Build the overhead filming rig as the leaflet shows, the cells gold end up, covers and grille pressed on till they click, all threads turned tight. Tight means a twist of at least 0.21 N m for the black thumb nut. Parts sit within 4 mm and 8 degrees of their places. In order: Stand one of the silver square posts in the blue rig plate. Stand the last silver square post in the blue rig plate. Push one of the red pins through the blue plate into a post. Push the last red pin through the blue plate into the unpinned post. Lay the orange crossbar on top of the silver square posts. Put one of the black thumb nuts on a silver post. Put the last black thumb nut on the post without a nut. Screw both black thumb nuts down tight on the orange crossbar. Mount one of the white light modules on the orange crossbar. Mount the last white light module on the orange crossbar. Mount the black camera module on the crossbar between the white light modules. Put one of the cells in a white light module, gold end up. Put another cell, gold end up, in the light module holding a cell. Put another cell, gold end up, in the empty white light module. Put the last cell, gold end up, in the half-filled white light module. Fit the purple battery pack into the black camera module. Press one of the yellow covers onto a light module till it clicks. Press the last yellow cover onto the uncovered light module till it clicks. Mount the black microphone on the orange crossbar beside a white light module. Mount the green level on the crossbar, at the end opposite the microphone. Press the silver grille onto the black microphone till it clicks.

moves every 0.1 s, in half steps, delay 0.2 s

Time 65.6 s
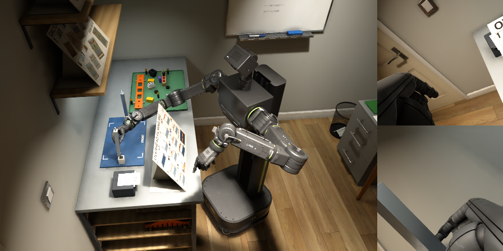C544 R400802537507516402401488491008t516524604i513551605m505538553r491536547l482535543e478803629 L513764461500600500589500546060t513511603i513412604m505463562r491466555l482467551e604744453

R504498502
R503498499t498516495i503484494
R504498497
R503498495t499516495i502484494
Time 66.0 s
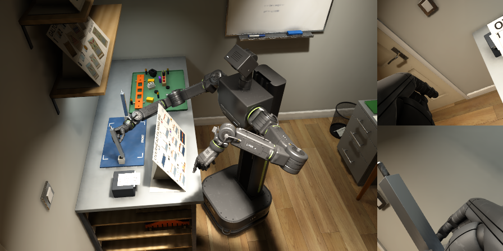C544 R400802537507516402401488491007t517525604i513551605m505538553r491536547l482535543e478803629 L513764461500600500589500546060t513511603i513412604m505463562r491466555l482467551e604744453

R503498495i502485494
R502498492
R502498492
R502500492t501515495
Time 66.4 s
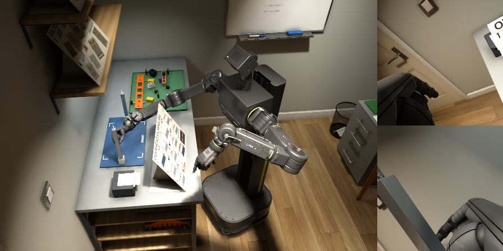C544 R400802537507516402401488491008t515524604i513551605m505538553r491536547l482535543e478803629 L513764461500600500589500546060t513511603i513412604m505463562r491466555l482467551e604744453

hold
R502498496
hold
hold
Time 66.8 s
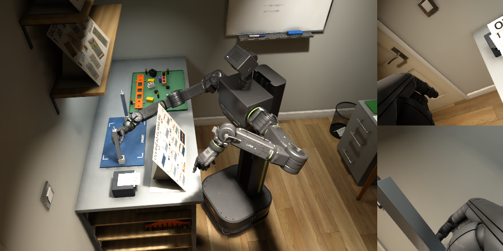C544 R400802535507516402401488491008t514524604i513551605m505538553r491536547l482535543e478803627 L513764461500600500589500546060t513511603i513412604m505463562r491466555l482467551e604744453

hold
R504498502
hold
R504498505
